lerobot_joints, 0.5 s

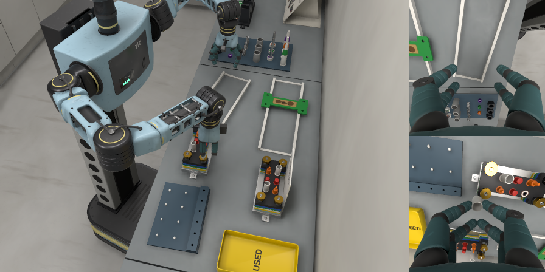R joints 95 29 -96 102 94 -86 -42, 443 -65 146, 0 0 -100, -42 91 0, 13, tips 18 -14 130, 19 15 131, -19 8 128, -19 -7 128. L joints 110 104 -103 140 -88 98 -128, 296 355 171, 0 0 -100, -96 -27 0, 67, tips 19 41 131, 19 -41 131, -19 -41 131, -19 41 131. Torso joints 730. Base. Camera 799 -768 1115, -31 58 -75, 88 47 1
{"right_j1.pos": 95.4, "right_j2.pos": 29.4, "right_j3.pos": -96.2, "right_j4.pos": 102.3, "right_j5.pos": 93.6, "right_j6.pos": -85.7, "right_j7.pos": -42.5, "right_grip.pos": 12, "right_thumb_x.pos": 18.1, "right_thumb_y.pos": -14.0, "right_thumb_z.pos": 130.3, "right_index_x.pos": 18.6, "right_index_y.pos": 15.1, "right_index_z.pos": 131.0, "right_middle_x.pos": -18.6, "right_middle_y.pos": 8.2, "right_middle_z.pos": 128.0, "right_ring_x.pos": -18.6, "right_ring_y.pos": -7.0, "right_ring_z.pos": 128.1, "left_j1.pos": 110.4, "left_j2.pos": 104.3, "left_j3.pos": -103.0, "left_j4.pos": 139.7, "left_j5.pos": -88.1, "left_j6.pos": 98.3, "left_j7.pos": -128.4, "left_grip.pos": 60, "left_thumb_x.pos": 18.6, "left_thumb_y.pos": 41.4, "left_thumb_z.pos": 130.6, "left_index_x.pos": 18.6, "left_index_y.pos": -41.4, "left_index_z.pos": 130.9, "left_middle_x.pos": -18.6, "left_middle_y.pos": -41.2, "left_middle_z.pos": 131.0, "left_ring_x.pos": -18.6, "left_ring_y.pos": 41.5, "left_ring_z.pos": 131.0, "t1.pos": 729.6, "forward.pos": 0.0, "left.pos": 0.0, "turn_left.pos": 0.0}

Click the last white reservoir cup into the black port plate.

{"right_j1.pos": 96.1, "right_j2.pos": 9.9, "right_j3.pos": -95.4, "right_j4.pos": 96.3, "right_j5.pos": 95.4, "right_j6.pos": -84.8, "right_j7.pos": -29.2, "right_grip.pos": 0, "right_thumb_x.pos": 18.1, "right_thumb_y.pos": -9.8, "right_thumb_z.pos": 129.0, "right_index_x.pos": 18.6, "right_index_y.pos": 7.5, "right_index_z.pos": 128.3, "right_middle_x.pos": -18.6, "right_middle_y.pos": 7.6, "right_middle_z.pos": 127.8, "right_ring_x.pos": -18.6, "right_ring_y.pos": -6.4, "right_ring_z.pos": 128.0, "left_j1.pos": 111.0, "left_j2.pos": 104.2, "left_j3.pos": -103.0, "left_j4.pos": 139.7, "left_j5.pos": -87.7, "left_j6.pos": 98.7, "left_j7.pos": -128.3, "left_grip.pos": 61, "left_thumb_x.pos": 18.6, "left_thumb_y.pos": 41.5, "left_thumb_z.pos": 130.5, "left_index_x.pos": 18.6, "left_index_y.pos": -42.7, "left_index_z.pos": 130.9, "left_middle_x.pos": -18.6, "left_middle_y.pos": -41.2, "left_middle_z.pos": 131.0, "left_ring_x.pos": -18.6, "left_ring_y.pos": 42.1, "left_ring_z.pos": 130.9, "t1.pos": 727.6, "forward.pos": 0.1, "left.pos": 0.2, "turn_left.pos": 0.0}
